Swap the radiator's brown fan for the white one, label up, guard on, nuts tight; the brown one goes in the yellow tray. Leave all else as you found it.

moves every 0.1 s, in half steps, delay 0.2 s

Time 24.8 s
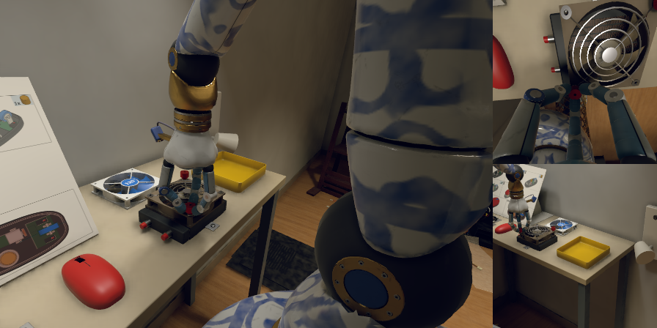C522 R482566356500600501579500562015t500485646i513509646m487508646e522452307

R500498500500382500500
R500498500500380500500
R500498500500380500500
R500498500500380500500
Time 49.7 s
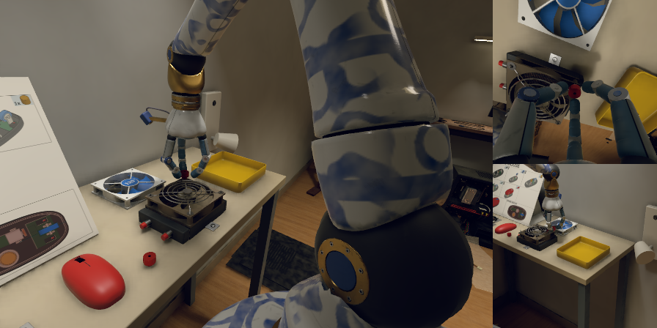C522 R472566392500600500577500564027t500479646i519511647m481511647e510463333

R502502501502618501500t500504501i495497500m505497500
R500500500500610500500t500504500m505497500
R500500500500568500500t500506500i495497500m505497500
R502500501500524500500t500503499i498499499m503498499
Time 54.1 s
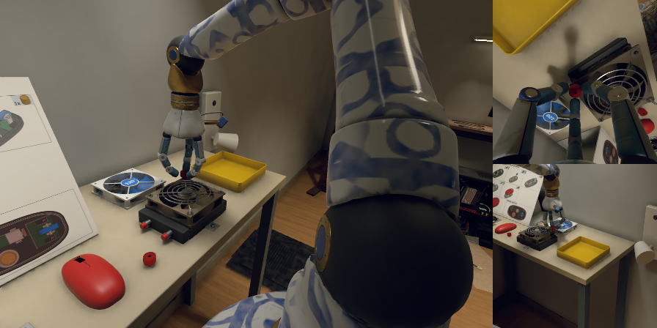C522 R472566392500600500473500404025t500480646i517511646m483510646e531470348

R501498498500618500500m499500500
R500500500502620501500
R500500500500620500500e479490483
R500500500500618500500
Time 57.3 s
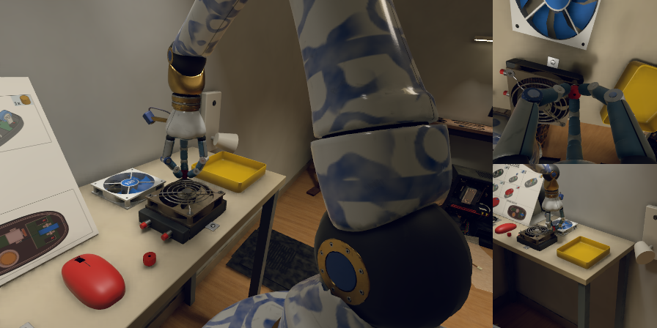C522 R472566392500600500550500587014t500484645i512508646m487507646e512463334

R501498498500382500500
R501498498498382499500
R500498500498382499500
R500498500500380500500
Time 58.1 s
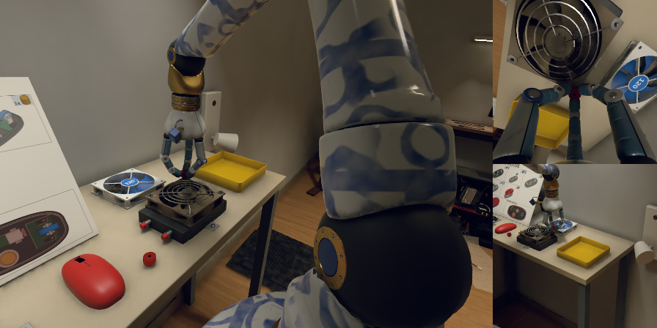C522 R472566392500600500405500530014t500485645i512508646m487508646e521465340

R499500497500382500500
R498500499500382500500e526510521
R500498500500382500500
R500498500500380500500
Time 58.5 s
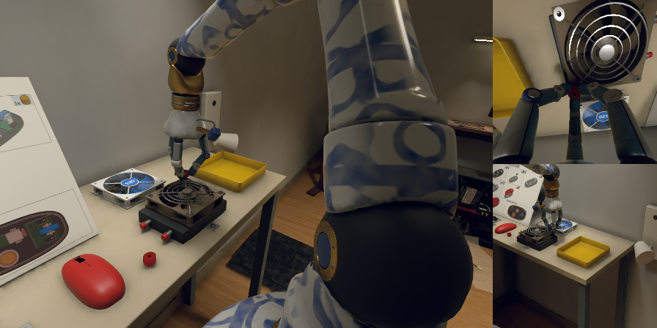C522 R472566392500600500417500445014t500484646i513507646m487507646e527467344

R498500499501382498500
R498498499500382500500e530520525
R498498499500382500500
R499498502500400500500t500505498i492495496m507497497
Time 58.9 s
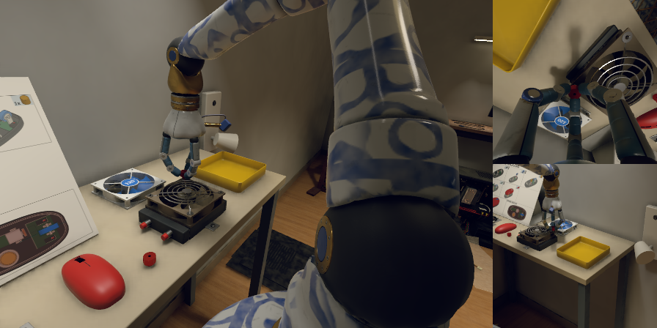C522 R472566392500600500491500400014t500484646i513507646m488507646e532471349

R498498499500446500500t500501499i498499499m501499499
Rt500499500i501500500m499500500
R500498500t500498500i501500500m499501500
Rt500498500i501500500m498501500
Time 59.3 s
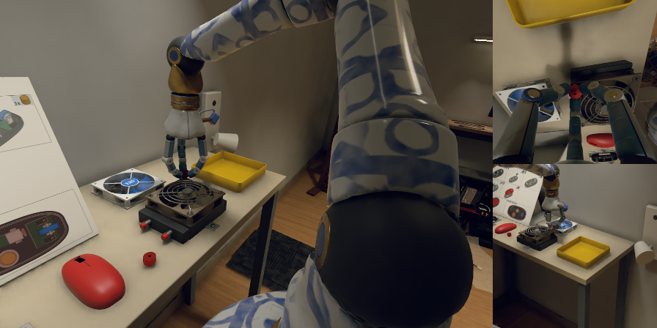C522 R472566392500600500537500407017t500483646i515508647m487508646e535473352

Rt500497500i501501499m498501500
Rt500498500i502501499m498501500
R500498500500518500500
R500498500500564500500i502501500m498501500
R500498500500604500500t500499500m498501500
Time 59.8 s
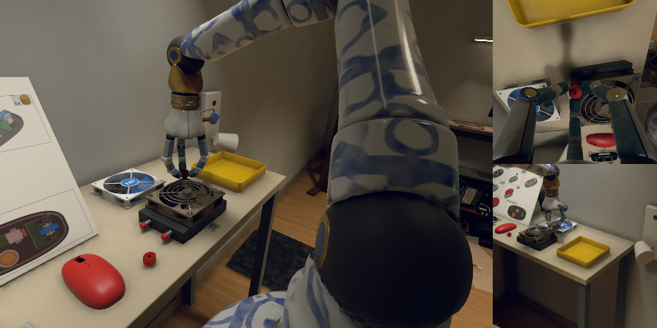C522 R472566392500600500532500405022t500480646i517509646m484509646e535473352

R500500500502618501500i501501500m498501500e475482477
R500500500502618501500
R500500500499620502500t500499501
R500498500499620502500
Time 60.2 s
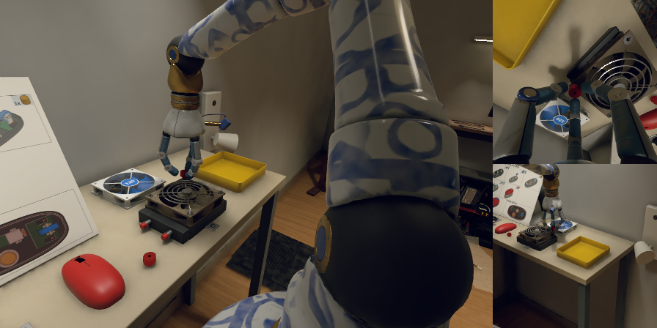C522 R472566392500600501453501412025t500479646i518510646m482510646e530469347

R502498501500618500500
R500498500500618500500
R500500500500618500500
R501500498500618500500e482494487
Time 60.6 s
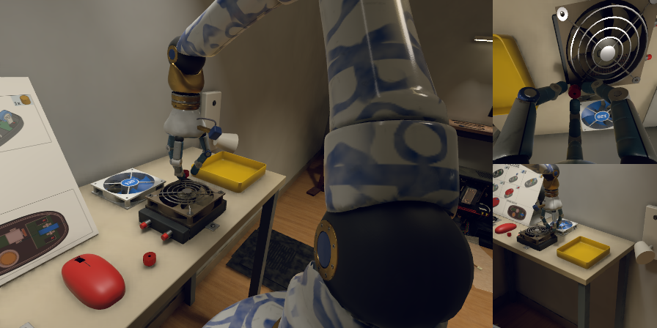C522 R472566392500600500402500483026t500478647i518510646m482510646e524466342

R500500500500618500500
R500500500500618500500
R500500500500618500500
R502498501502618501500
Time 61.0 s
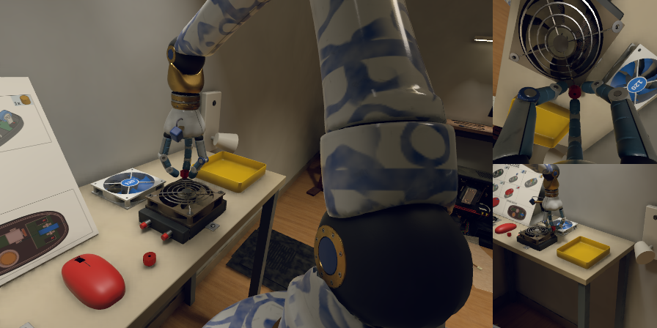C522 R472566392500600500425500566026t500478647i518510646m482510646e519464339

R502498501502620501500
R500500500502620501500
R500500500500620500500e486498491
R500500500500618500500
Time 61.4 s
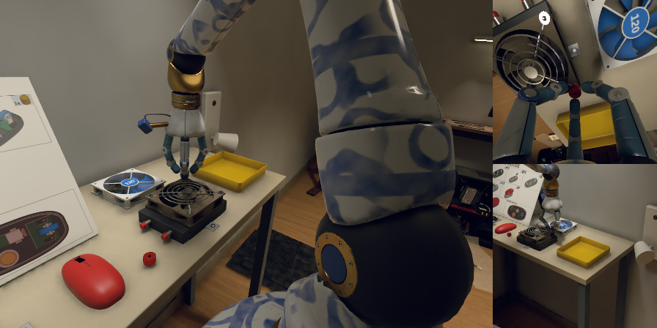C522 R472566392500600500504500600026t500479647i518510646m482510646e514463335

R502500501502618501500
R500500500502618501500
R501502498500618500500
R500502500500620500500t500505500i497498501m503498501
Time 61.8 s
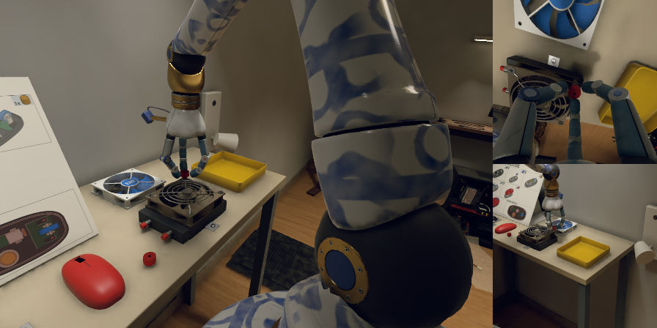C522 R472566392500600500580500560026t500479647i518510646m482510646e511463333

R500502500502618501500
R500500500502600501500t500505500i496498500m504498500e491500491
R500500500500554500500t500505500i495497500m505497500
R502500501t500503499i496498498m504498498
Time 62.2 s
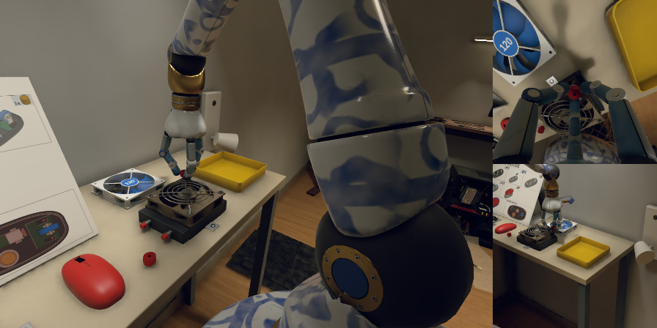C522 R472566392499600500598501479019t500483647i516509647m485509647e507463330

Rt500506497i492496496m508495496
Rt500510494i488493492m513492492
R500500500500482500500t500508496i492495496m509494495
R500498500500436500500m509495495
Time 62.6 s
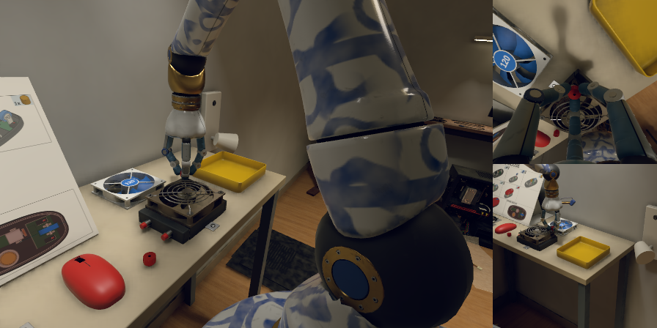C522 R472566392500600500596500473015t500484647i513507646m487508646e507463330

R500498500500398500500t500507497i493495496
R500498500500384500500t500508496i491494495m510494494
R500498500500382500500t500509496i490493494m511493494
R500498500500382500500t500510495i489492493m513493493
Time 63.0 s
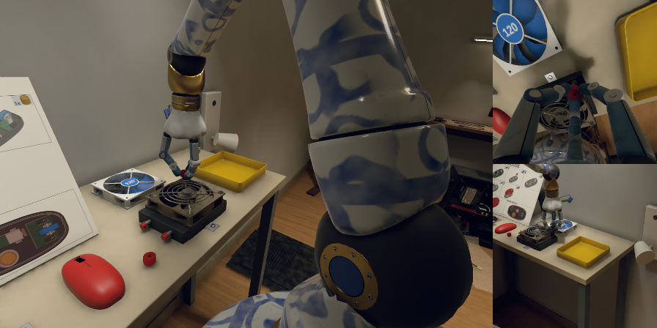C522 R472566392500600500593500537015t500485646i513508646m487507646e510463332

R500498500500380500500
R500498500498380499500e524502516
R501498498498380499500
R501498498500382500500
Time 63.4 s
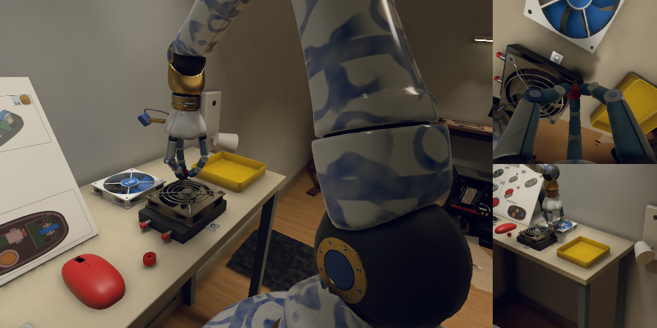C522 R472566392500600500530500596014t500485646i512508646m487508646e514464335

R501498498500380500500
R500498500498380499500
R500498500498382499500e525506518
R500498500500382500500
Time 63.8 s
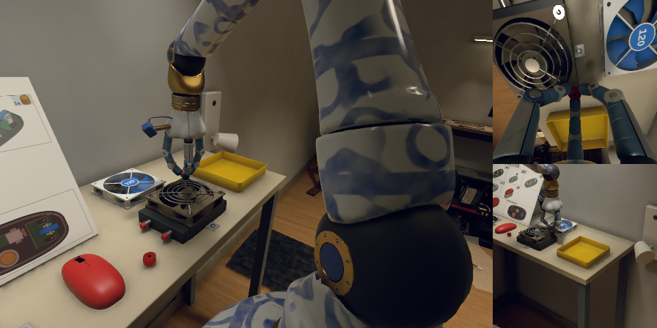C522 R472566392500600500444500583014t500485646i512508646m487508646e518464338

R501498498500380500500
R501498498500382500500i490491494m512492493
R500498500500380500500
R500498500501380498500e527510522
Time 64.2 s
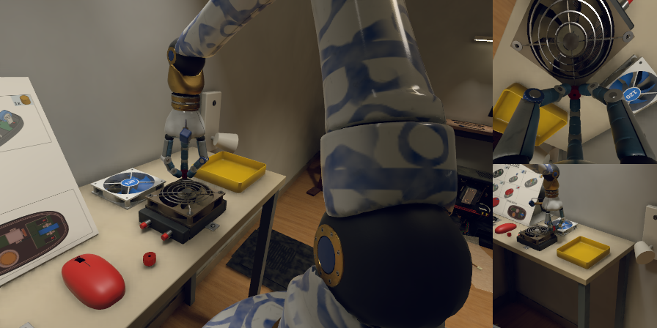C522 R472566392500600500400500508014t500485646i512508646m487508646e523465341

R500498500501380498500
R500498500498382499500
R498498499498382499500
R498498499500382500500
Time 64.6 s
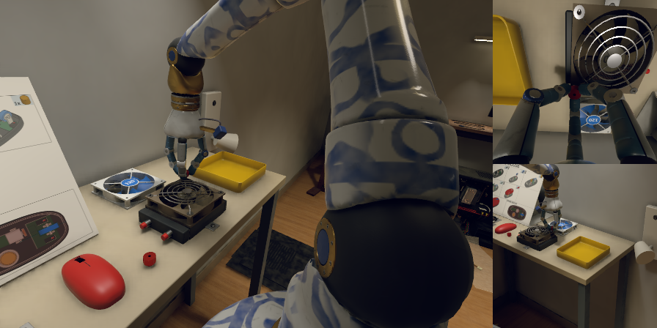C522 R472566392500600500432500427014t500485646i513507646m487507646e528468346

R498498499500382500500
R498498499500382500500e532522526
R497498501500400500500t500506497i494495496m507495496
R499496502500446500500t500501499i499499499m501499499
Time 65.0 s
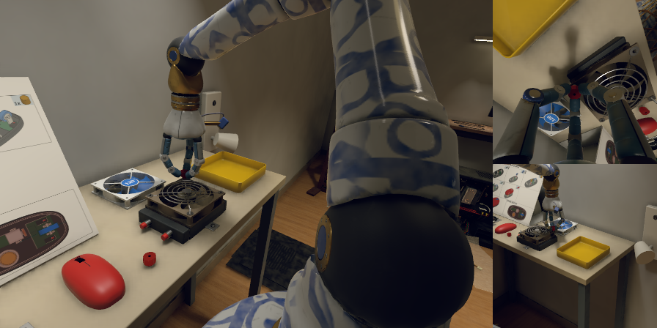C522 R472566392500600500514500401014t500485646i513507646m488507646e534472351

Rt500499500i500501500m499500500
Rt500498500i501500500m499500500
R498498499t500498500m498501499
Rt500497500i502500499
